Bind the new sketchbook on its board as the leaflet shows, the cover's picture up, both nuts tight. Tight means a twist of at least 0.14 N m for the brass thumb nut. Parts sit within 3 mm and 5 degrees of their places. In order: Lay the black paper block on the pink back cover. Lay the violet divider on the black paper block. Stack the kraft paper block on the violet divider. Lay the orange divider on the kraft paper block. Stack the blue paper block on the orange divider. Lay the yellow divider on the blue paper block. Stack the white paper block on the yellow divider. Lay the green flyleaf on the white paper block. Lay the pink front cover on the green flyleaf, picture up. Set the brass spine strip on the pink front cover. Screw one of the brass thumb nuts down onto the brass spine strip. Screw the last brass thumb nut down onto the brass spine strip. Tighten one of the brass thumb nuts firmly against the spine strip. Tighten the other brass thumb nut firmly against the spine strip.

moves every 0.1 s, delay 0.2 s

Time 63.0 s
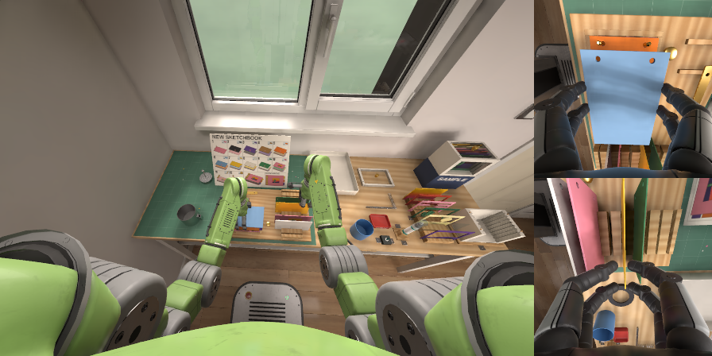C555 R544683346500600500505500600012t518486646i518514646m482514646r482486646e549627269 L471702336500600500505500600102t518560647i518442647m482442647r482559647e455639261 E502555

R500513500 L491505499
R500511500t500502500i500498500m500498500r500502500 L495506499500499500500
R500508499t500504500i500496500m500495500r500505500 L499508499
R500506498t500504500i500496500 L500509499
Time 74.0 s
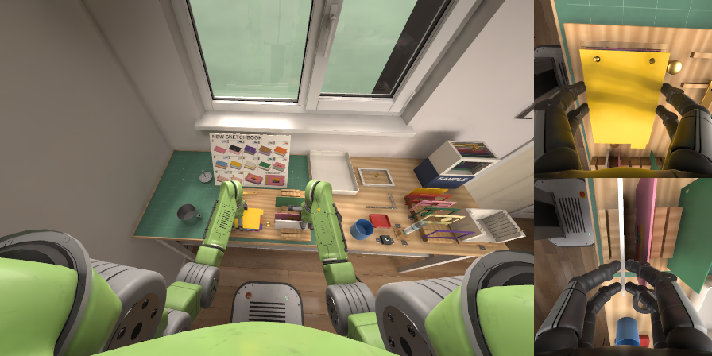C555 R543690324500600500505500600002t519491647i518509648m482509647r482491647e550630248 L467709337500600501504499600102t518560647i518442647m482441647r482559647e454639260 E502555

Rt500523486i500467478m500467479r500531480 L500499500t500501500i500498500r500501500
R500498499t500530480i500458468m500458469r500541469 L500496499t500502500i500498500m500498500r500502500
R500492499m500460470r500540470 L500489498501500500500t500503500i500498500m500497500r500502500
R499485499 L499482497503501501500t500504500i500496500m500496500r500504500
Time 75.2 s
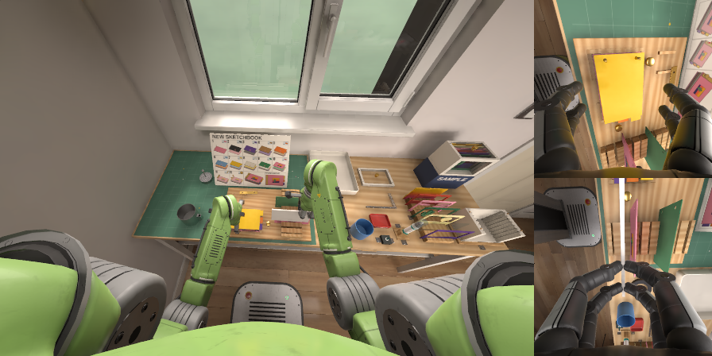C555 R536663328498600498505502600000t519493645i518507646m482507645r482493646e548618256 L465689331498593537514464592114t518565647i518435646m482435646r482565646e449639234 E502555

R469495543490502508500 L505476494520505502500
R468499539489502509500 L510477499520505502500
R466501529489502510500 L516477503520505502500
R465503519489502510500 L519477505520505502500e478492492
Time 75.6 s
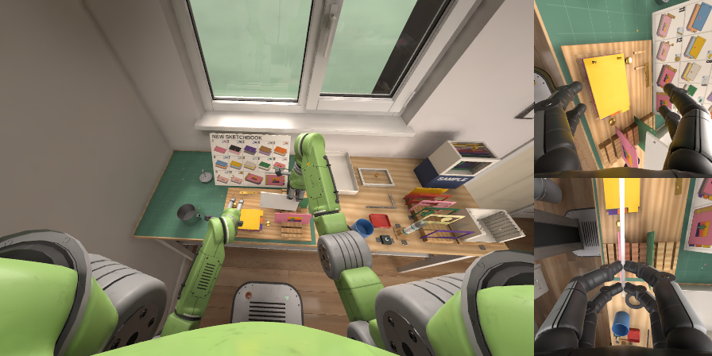C555 R526660342489598485507516598000t519493645i518507646m482507645r482493646e545613274 L466680328498581558521443580114t518565647i518435646m482435646r482565646e443636220 E502555

R464504512490502510500 L520477506521505502500
R465505510490502510500 L520477507521505502500
R470506508491502509500 L520479509519505502500
R476504507493502508500 L519483512517505502500
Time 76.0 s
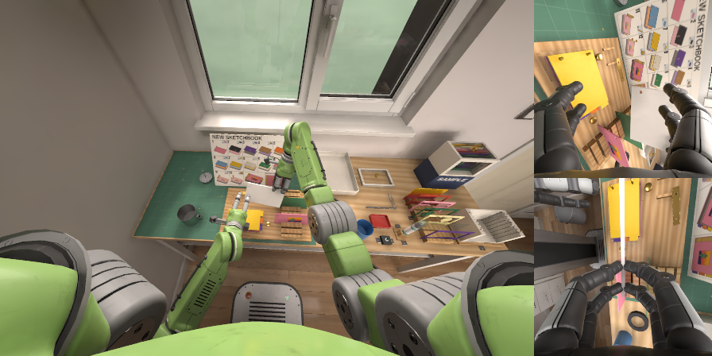C555 R511662350476592469506533594000t519493645i518507646m482507645r482493646e541609292 L474671331500562578528425560114t518565647i518435646m482435646r482565646e435634216 E502555

R486503504496501505500 L515493518513504501500
R494501501499501503500 L511501524509503501500
L506506525
R501500498 L503507520
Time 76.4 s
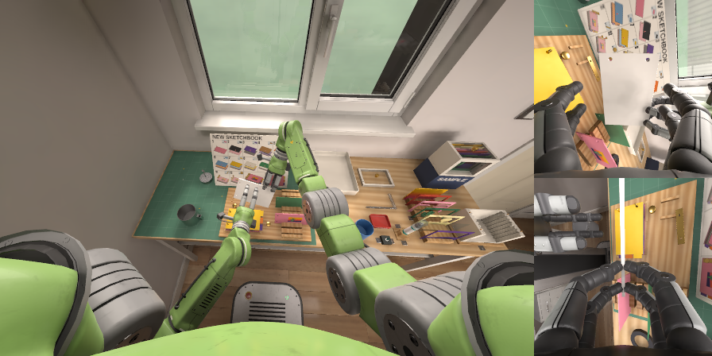C555 R502663352468586461504543590000t519493645i518507646m482507645r482493646e538608301 L480666338504545589532415541114t518565647i518435646m482435646r482565646e432636218 E502555

L501505511
R500500499
L500500499
hold
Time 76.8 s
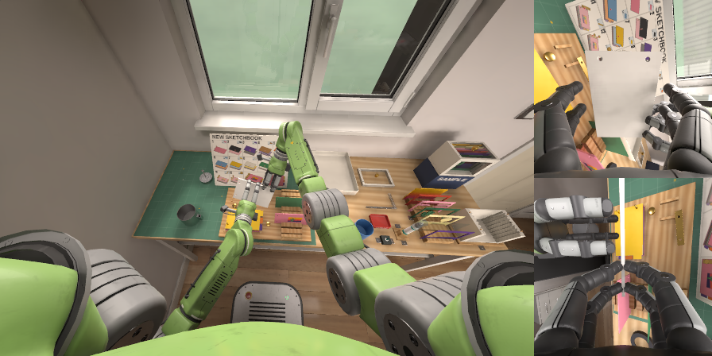C555 R502663352467586462505542591000t519493645i518507646m482507645r482493646e538608300 L481668345505543590533414539114t518565647i518435646m482435646r482565646e437639223 E502555

hold
L501499499501500500500
hold
hold
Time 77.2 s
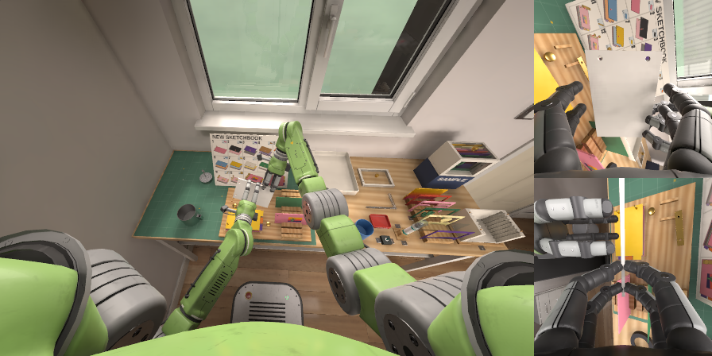C555 R502663352467586462505542591000t519493645i518507646m482507645r482493646e538608301 L481668345505542591533414539114t518565647i518435646m482435646r482565646e438639223 E502555

hold
Rt500528482i500459468m500461471r500539469 L500501501
L500502503
L501502506500500499500
L501503508t500497499i500503500m500503500r500497500
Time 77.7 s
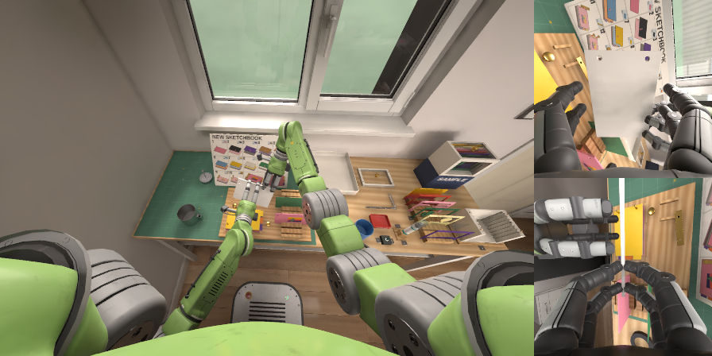C555 R502663352467586462505542591000t519493645i518507646m482507645r482493645e538608301 L481669346505542591533414538114t518565647i518435646m482435646r482565646e438639223 E502555

L501502507t500495499i500505500m500505500r500495500
L501501504i500505500m500505500r500495500
Lt500497500i500505500m500505500r500495500
Li500501500m500506500r500494500
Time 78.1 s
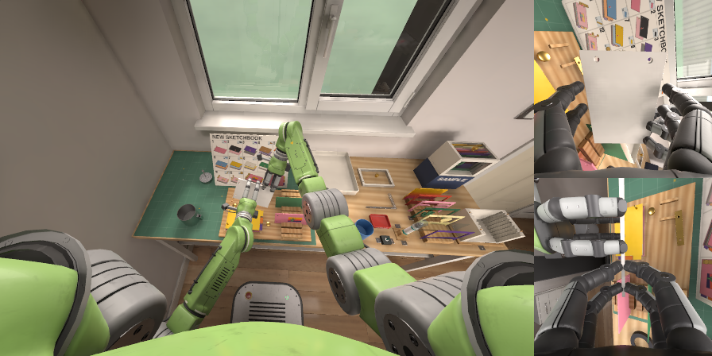C555 R502663352467586462505542591000t519493645i518507646m482507645r482493645e538608301 L482670349505542591532413538108t518562646i518438646m482438646r482562646e440640225 E502555

Lt500502501i500502501m500502501r500498501
Lt500498501i500508501m500507501r500493501
Lt500496501i500511501m500510501r500490501
Li500510501m500510501r500490501
hold
Lm500508501
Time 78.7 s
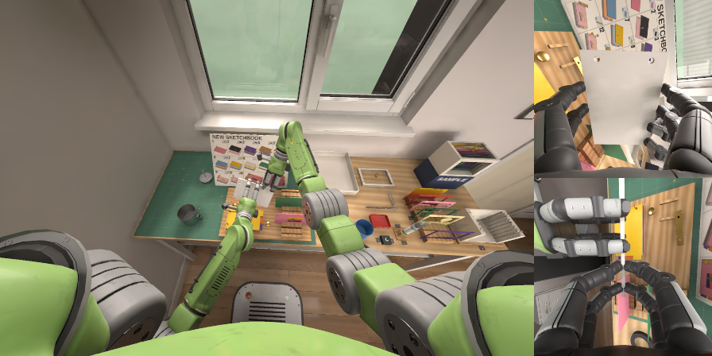C555 R502663352467586462505542591000t519493645i518507646m482507646r482493645e538608300 L482670349505542591532413538102t518560647i518441646m482441646r482559646e440640225 E502555

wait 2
Rt500515493i500476487m500478488r500522488
Rt500499500i500499500m500499500r500501500
Ri500501500m500501500r500499500
Rt500499500i500501500m500501500
Rt500499499i500501499m500501499r500499499
Rt500498499i500502499m500502499r500498499
Rt500497500i500503500m500503500r500497500
Rt500498500r500498500
R502497500t500498500i500502500r500498500 L500500499
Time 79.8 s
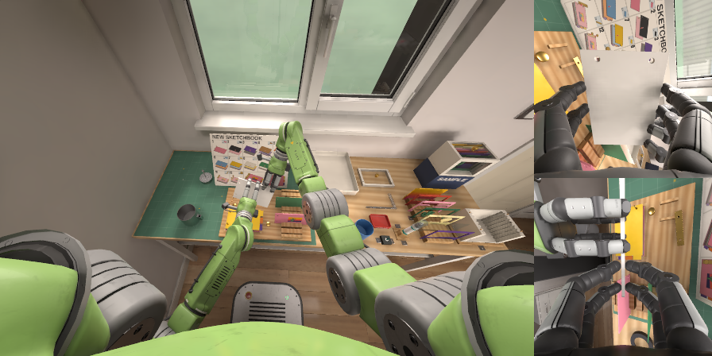C555 R502663352467586462505542591006t519489645i518512646m482511646r482489645e538608300 L482670349505542591532413538102t518560647i518441646m482441646r482559646e440640225 E502555

R504494501t500498501i500502500m500502501r500498501 L498500500
R511491502502500498500 L494499502
R521490502505499495500 L488498505499500500500
R532493501509498492500t500499500m500501500r500499500 L484501504494499499500
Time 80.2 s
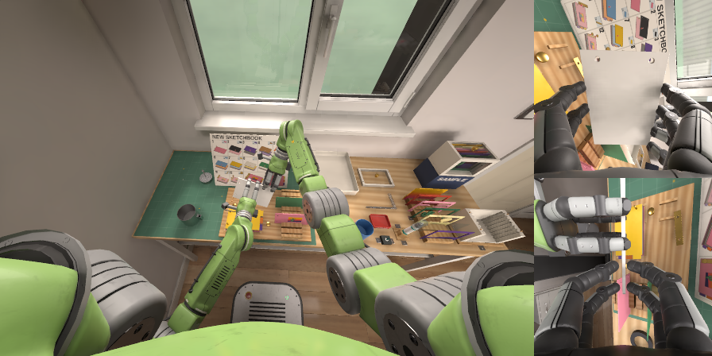C555 R504662353468587462505541591011t519486646i518514646m482513647r482487646e539607301 L481670350505542591532413538102t518560647i518441646m482441646r482559646e441640225 E502555

R541498499513498490500 L484506500488497499500
R546503497515497489500 L489511495481495498500
R548507496515497488500 L495515491476494498500
R547515497514497488500 L498518488472493497500
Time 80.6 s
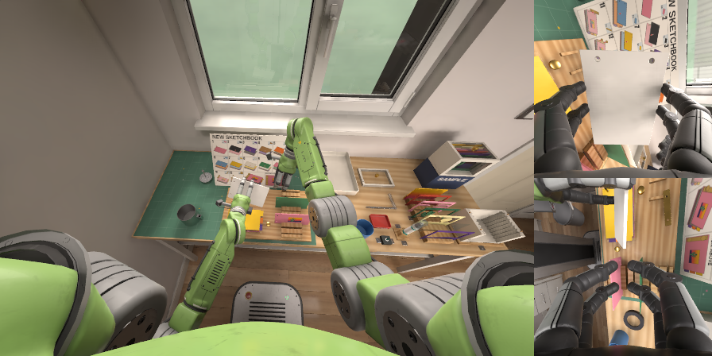C555 R519661354480595477507525597013t519486646i518514646m482514647r482486646e543609292 L474673350503555583529420552102t518560647i518441646m482441646r482559646e444640226 E502555

R545525497512498489500 L498520487471493498500
R540533498510498490500 L498520487471493497500
R534537498508499492500 L498520488471493497500
R524535498506499495500 L498520488470493497500
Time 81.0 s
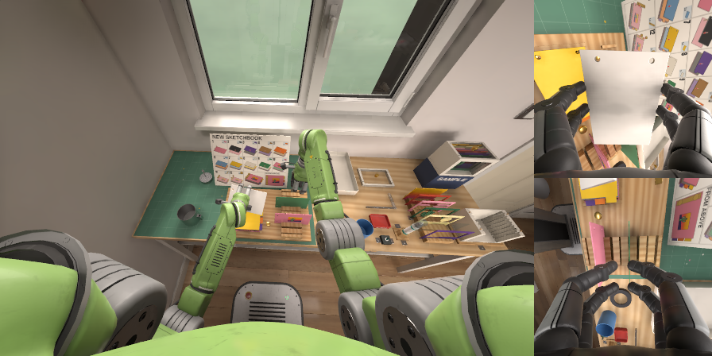C555 R537670354495600494506506600013t519486646i518514646m482514647r482486646e547619282 L473682345499583556520445581102t518560647i518441646m482441646r482559646e449639237 E502555

R514528498504499497500 L497521487470493498500
R506519499 L497521488472493498500
R501510499501500499500 L497522489475494498500
L498522492481495499500
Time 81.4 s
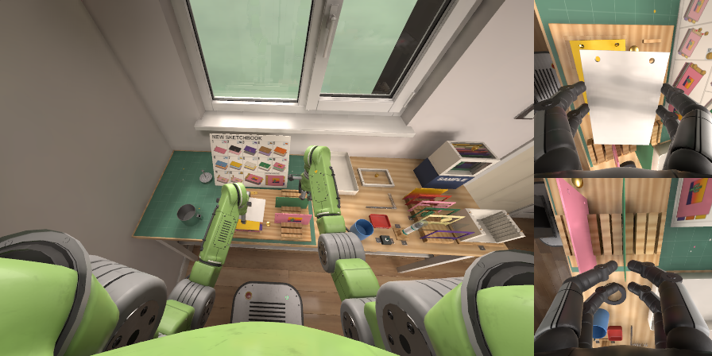C555 R544682353500600499505501600013t519486646i518514646m482514647r482486646e548626277 L472691339499598519510481598102t518560647i518441646m482441646r482559646e453638253 E502555

L499523494489497499500
R500499498 L499520497495499500500
L499513498
L500506499
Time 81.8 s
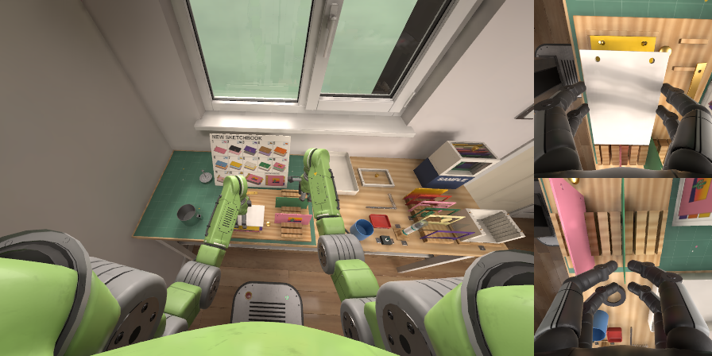C555 R544683353500600500505500600013t519486646i518514646m482514647r482486646e548626276 L472700336500600500506500600102t518560647i518441646m482441646r482559646e455637260 E502555

hold
hold
hold
hold
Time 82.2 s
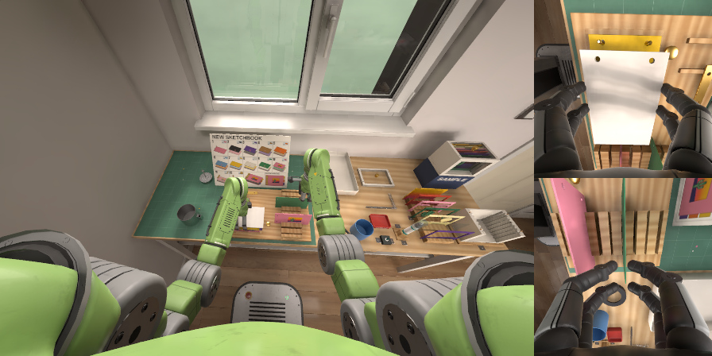C555 R545683353500600500505500600013t519486646i518514646m482514647r482486646e548626276 L472702336500600500506500600102t518560647i518441646m482441646r482559646e455638261 E502555

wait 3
R500503500 L496500499
R500507501 L493500499
R500511501 L489501499501499500500
R500513501 L488502500
R500513500 L491505499
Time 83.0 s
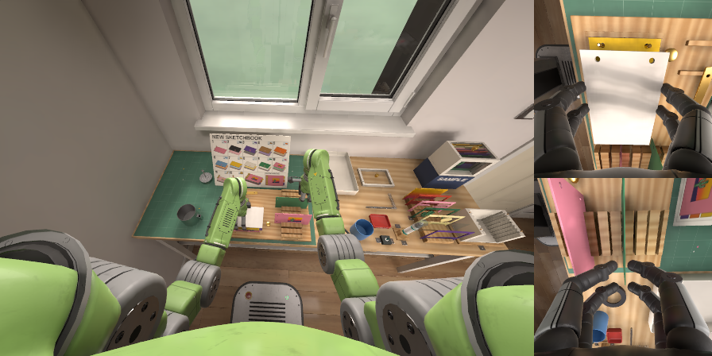C555 R544685354500600500505500600013t519486646i518514646m482514647r482486646e548627277 L470702336500600500506500600102t518560647i518441646m482441646r482559646e454638260 E502555

R500510500t500502500i500498500m500497500r500502500 L495506499
R500507499t500504500i500496500m500495500r500504500 L498508499
R500506499t500504500i500496500m500495500r500504500 L500509499
R500503499t500504500i500495500m500495500r500505500 L500510499
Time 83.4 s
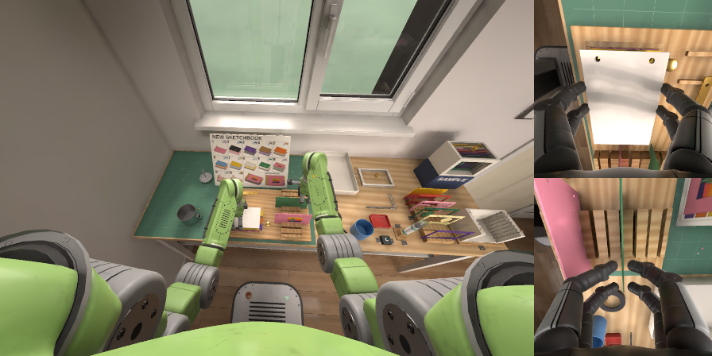C555 R545690354500600500505500600011t519487646i518513646m482513647r482486646e548628277 L467705336500600501505499600102t518560647i518441646m482441646r482559646e454638260 E502555

Rt500504500i500495500m500495500r500505500 L500509499t500497500i500506501m500506501r500493501
Rt500504500i500495500m500495500r500505500 L500506499t500499500i500502500m500502500r500498500
Rt500504500i500495500m500499500r500505500 L500502499t500501500i500499500m500499500r500501500
Rt500506497i500491496m500490495r500509496 L500498500t500501500i500499500m500499500r500501500
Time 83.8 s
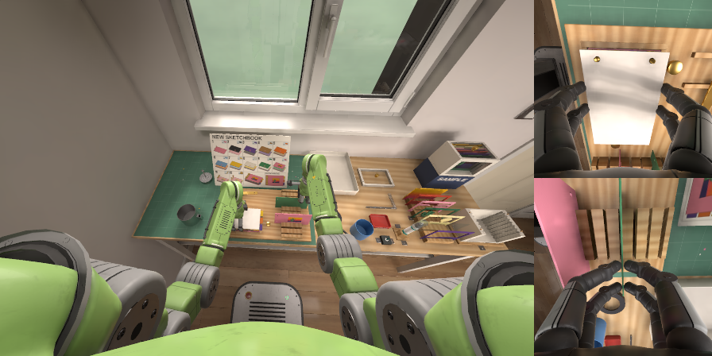C555 R544691354500600500505500600000t519492646i518508647m482508647r482492647e548628277 L467709336500600500505500600103t518560647i518441646m482441646r482559646e454639260 E502555

R500498498t500517490i500475484m500473483r500525484 L500494499t500502500i500498500m500498500r500502500
R500493499t500526482i500462471m500461470r500538471 L500487498502500500500t500503500i500498500m500497500r500502500
R500485499t500528481i500460469m500459468r500539469 L499480496504501500500t500504500i500495500m500495500r500504500
R498474499m500460469 L498476493508502501500
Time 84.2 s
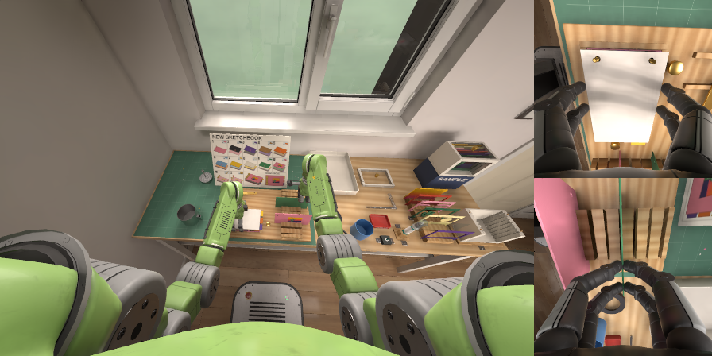C555 R545691354500600500505500600000t519494646i518506646m482506646r482494646e548628277 L467708336500600501505499600107t518562647i518439646m482439646r482562646e454639259 E502555

R496465499 L498474489513504502500t500501500
R492455499r500538471 L498475486517504502500
R488449499 L497475485519505502500
R482453499497500502500 L497476485519505502500
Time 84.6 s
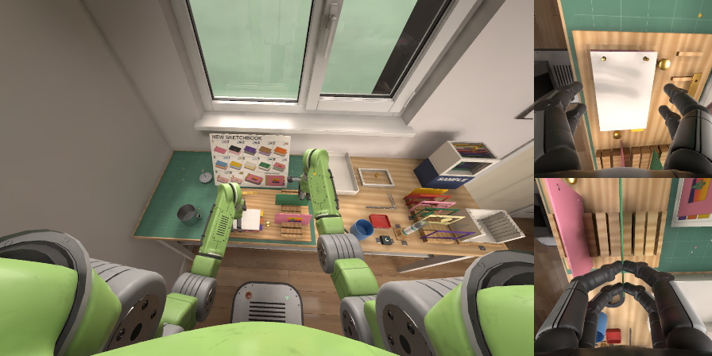C555 R543680354500600500505500600000t519495645i518506646m482506646r482494645e548624277 L466698334498599515509485599114t518565647i518435646m482435646r482565646e452639246 E502555

R475462498494501505500 L497477485519505502500
R467476497490502507500e493467518 L498477487520505502500e492498472
R460487496487502509500 L501477490520505502500
R460496496486502510500 L507477494521505502500
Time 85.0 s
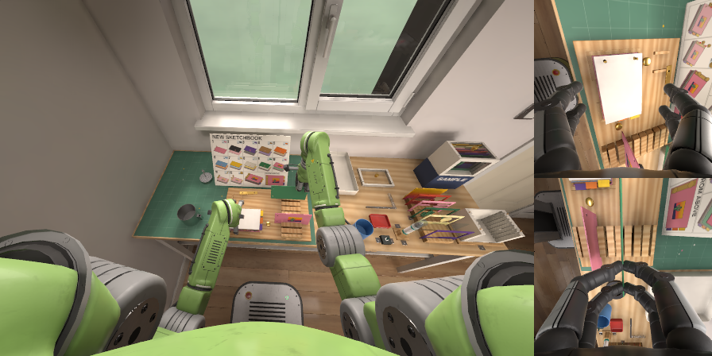C555 R537664354497600497505503600000t519495645i518506646m482506646r482494645e546618281 L465689330498593537515463592114t518565647i518435646m482435646r482565646e448638232 E502555

R463500497488502510500 L512478498521505502500
R466503498489502510500 L516477503520505502500
R468505500490502510500 L519477506520505502500
R469505501490502509500 L521477507520505502500
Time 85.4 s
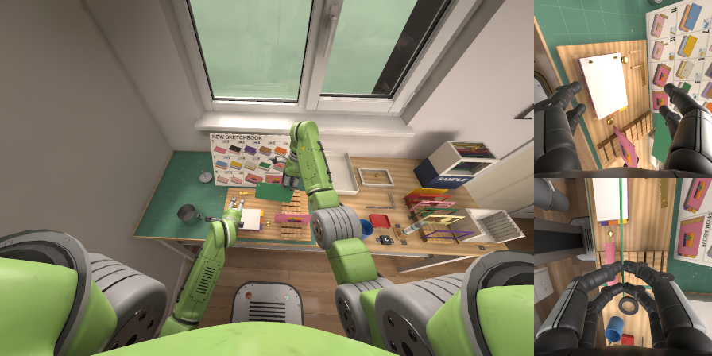C555 R521661352485597480507522597000t519495645i518506646m482506646r482494645e543609289 L467679328498579562522440577114t518565647i518435646m482435646r482565646e441636218 E502555

R471505501491502508500 L521478508520505501500
R475504500492502507500 L519481509519505501500
R481503499494501506500 L517484512517505502500
R489501499497501504500 L514493519513504501500
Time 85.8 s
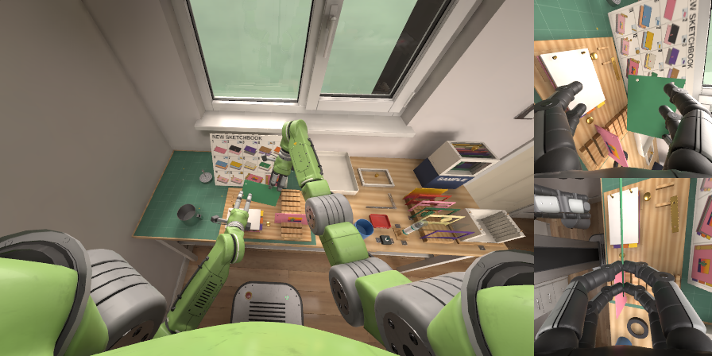C555 R506663352472589465506538592000t519495645i518506646m482506645r482494645e539608299 L476669332502556583529421553114t518565647i518435646m482435646r482565646e431635217 E502555

R496500499 L510502525508502501500
L505507524504501500500
L503507519
L501505510
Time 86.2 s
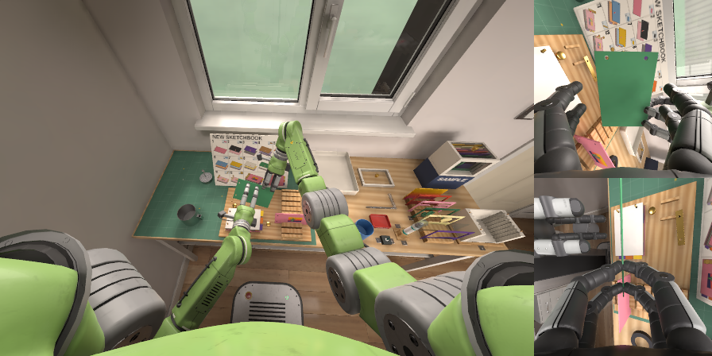C555 R502663352467586461505542591000t519495645i518506646m482506645r482494645e538608301 L481666341504543590533414539114t518565647i518435646m482435646r482565646e436639221 E502555

hold
hold
hold
hold
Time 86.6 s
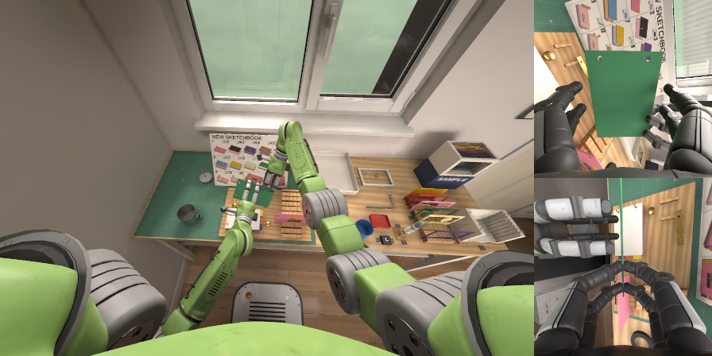C555 R502663352467586462505542591000t519495645i518506646m482506645r482494645e538608300 L481668345505542591533414538114t518565647i518435646m482435646r482565646e437640223 E502555

hold
hold
L501500501
L501501504499499500500
L501502506498499500500
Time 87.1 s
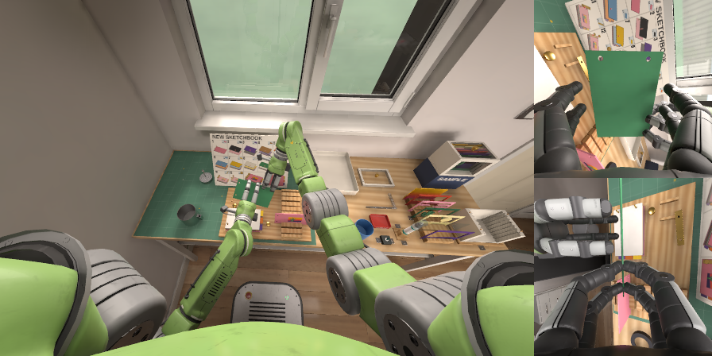C555 R502663352467586462505542591000t519495645i518506646m482506645r482494645e538608301 L481668345505542591533414538114t518565647i518435646m482435646r482565646e437640223 E502555

L501502507497499500500t500496500i500503500m500503500r500496500
L501502505t500494500i500506500m500506500r500494500
L501501503499500500500r500494500
Li500506500m500506500r500494500
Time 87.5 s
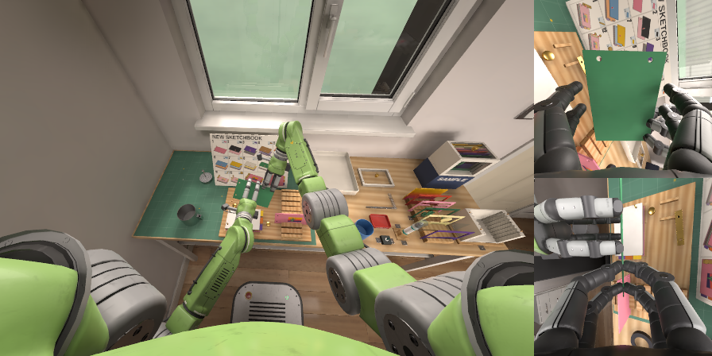C555 R502663352467586462505542591000t519495645i518506646m482506645r482494645e538608301 L482669348504545589532415541110t518563647i518437646m482437646r482563646e440641226 E502555

Lt500502500i500501500m500506500r500499500
Ri500460468m500461470 Lt500500501i500505501m500505501r500494501
Lt500496501i500509502m500508502r500489502
Lm500509502
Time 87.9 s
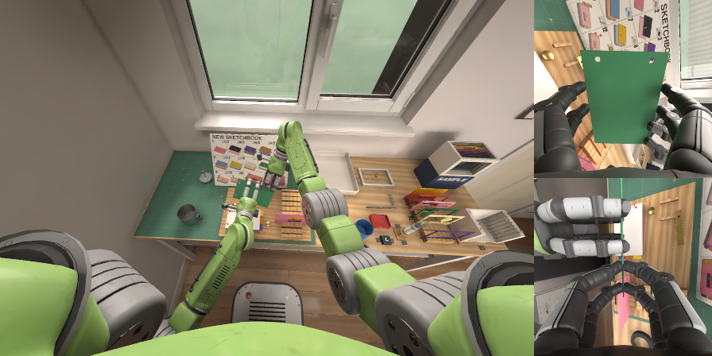C555 R502663352467586462505542591000t519495645i518506646m482505645r482494645e538608301 L482670348504545589532415542105t518562647i518441646m482441646r482560646e440641226 E502555

hold
Li500508501
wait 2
Rt500514492i500477487m500478488r500522488
Rt500499500i500499500m500499500r500501500
Ri500501500m500501500r500499500
Rt500499500i500501500m500501500
Rt500499499i500501499m500501499r500499499
Rt500498499i500502499m500502499r500498499
Rt500495500i500506500m500506500r500494500
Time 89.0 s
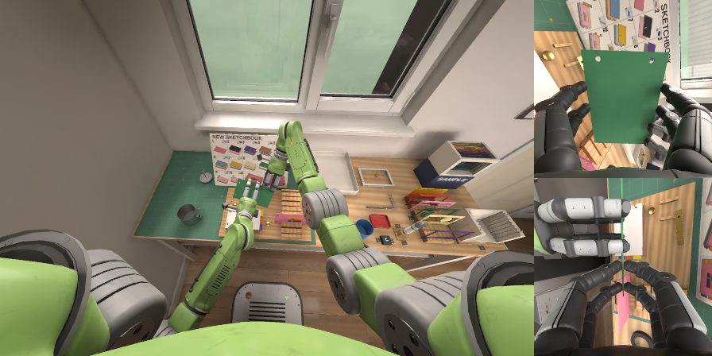C555 R502663352467586462505542591001t519492645i518509646m482508646r482492646e538608301 L482670348504545589532415542102t518560647i518442647m482442647r482560646e440641226 E502555

Rt500495501
Rr500496501
Rt500498501
R502498500 L500499499
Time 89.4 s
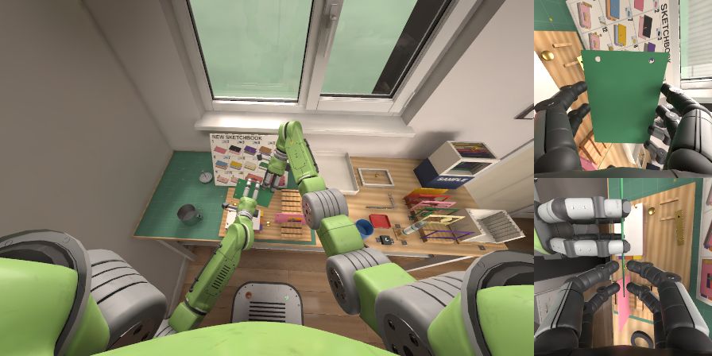C555 R502663352467586462505542591011t519487646i518514646m482514646r482486646e538608301 L482670349504545589532415542102t518560647i518442647m482442647r482560646e440641226 E502555

R504494501 L498499500
R511491499502499498500 L494499502499500500500
R521490494506499496500 L488499505498499500500
R531494486509499493500 L484501504495498499500
R540498478512498490500e512506459 L484505501488497499500e505501501
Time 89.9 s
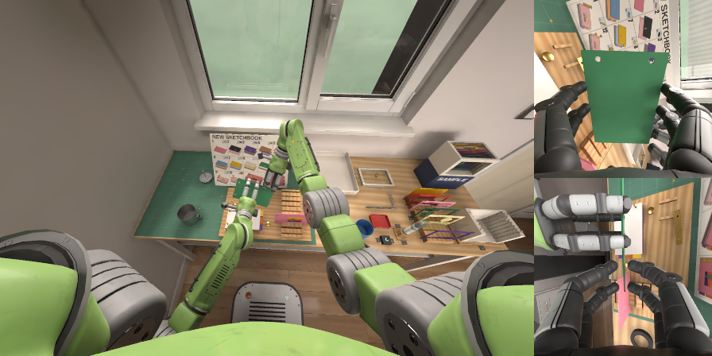C555 R505661352469588463505540591013t519486646i518514646m482514646r482486646e540608298 L480670349504546589532415543102t518560647i518442647m482442647r482560646e441641225 E502555

R545503473514497488500 L489511495481495498500
R547507472515497487500 L494516491475494498500
R545515473513497488500e511516449 L497520488472493497500e508502517
R543523474511498489500 L498521487471493497500
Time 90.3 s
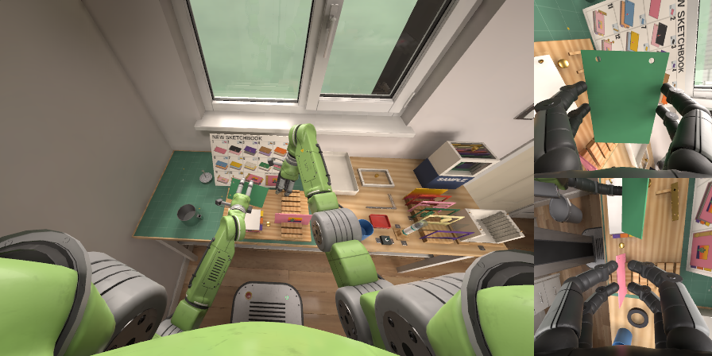C555 R519661346480595477507524597013t519486646i518514646m482514646r482486646e544611284 L474673350502559581529422556102t518560647i518442647m482442647r482560646e444641228 E502555

R538530476509498491500 L498522488470493497500
R533535478508498492500 L498522489470493498500
R524533483506499494500 L498521488470493498500
R514528489 L498521488471492497500
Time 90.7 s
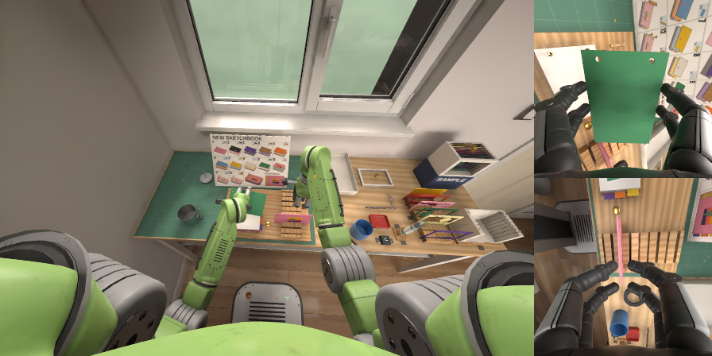C555 R538672336495600495506505600013t519486646i518514646m482514646r482486646e548622261 L473684344499588548518453586102t518560647i518442647m482442647r482560646e451642243 E502555

R506519495502500498500 L497522488473493497500
R502511498501499499500 L497524491478494498500
R500504499 L498523493484496499500
R500501499500500500500 L499522495491498500500
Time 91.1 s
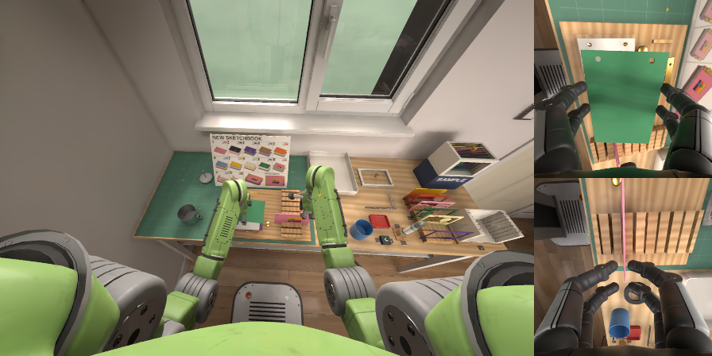C555 R543682332500600500505500600013t519486646i518514646m482514646r482486646e549627255 L472694338500599511508489599102t518560647i518442647m482442647r482560646e454640258 E502555

L500517497
R500499498 L500511498
L500504499
hold
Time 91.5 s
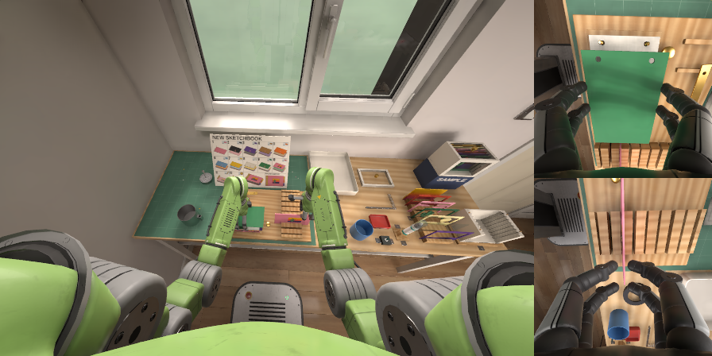C555 R544683332500600500505500600013t519486646i518514646m482514646r482486646e549627255 L472702336500600500505500600102t518560647i518442647m482442647r482560646e455640261 E502555

hold
hold
hold
hold
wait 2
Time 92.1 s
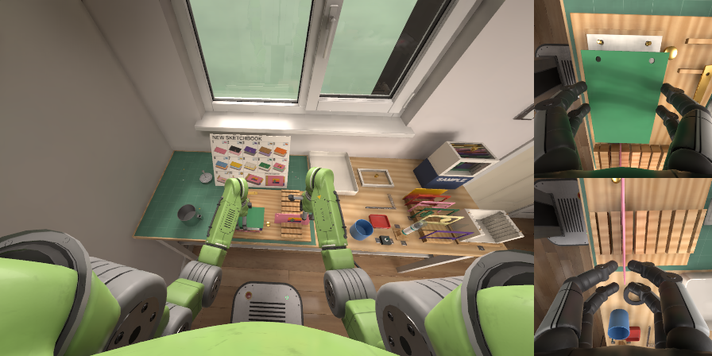C555 R544683332500600500505500600013t519486646i518514646m482514646r482486646e549627255 L472703336500600500505500600102t518560647i518442647m482442647r482560646e455640261 E502555

R500503500e500506502 L496500499500500499500e499506501
R499507500 L493501499
R499511501 L489502500499500499500
R500511502 L488502501
R500513500 L491505500
R500511499t500502500i500498500m500498500r500502500 L495507499
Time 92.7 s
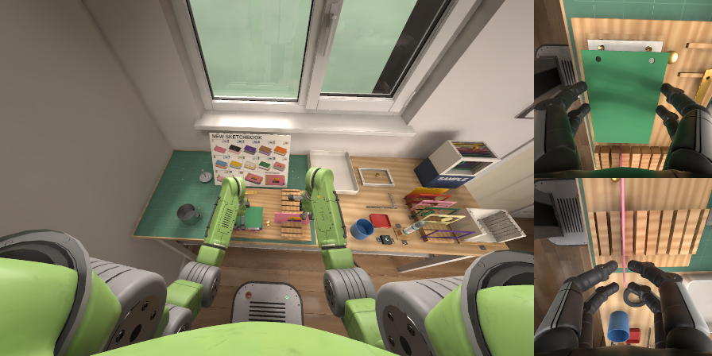C555 R543683332500600500505500600013t519486646i518514646m482514646r482486646e549627256 L469702336501600500505500600102t518560647i518442647m482442647r482560646e454640261 E502555

R500508499t500504500i500496500m500496500r500504500 L498508499
R500505499t500505500i500496500r500504500 L500508498i500506500m500506500r500492501
R500503499t500504500i500495500m500496500r500505500 L501507499t500499500i500502500m500502500r500497500
Rt500504500i500495500m500496500r500505500 L500507499t500501500i500499500m500499500r500501500
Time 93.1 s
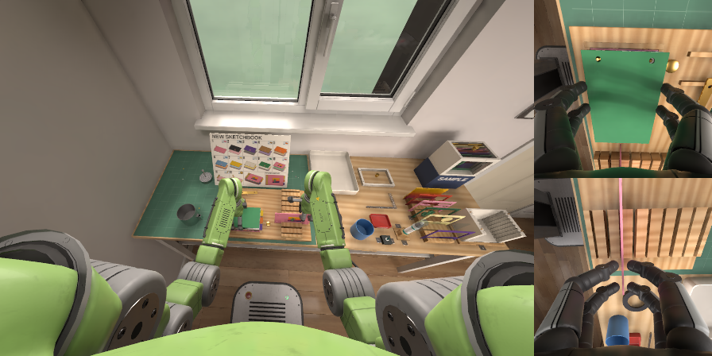C555 R543688333500600500505500600009t519488646i518513646m482513646r482487646e549629256 L467705337501600499505501600102t518560647i518442647m482442647r482560646e454641261 E502555

R500500499t500504500i500495500m500496500r500505500 Lt500502500i500499500m500499500r500501500
Rt500499500i500499500m500495500r500502500 Lt500502500i500498500m500498500r500502500
Rt500510495i500484492m500484492r500516492 L500495500t500502500i500498500m500498500r500502500
R500498499t500522487i500469480m500470480r500531480 L500490499t500503500i500496500m500496500r500504500
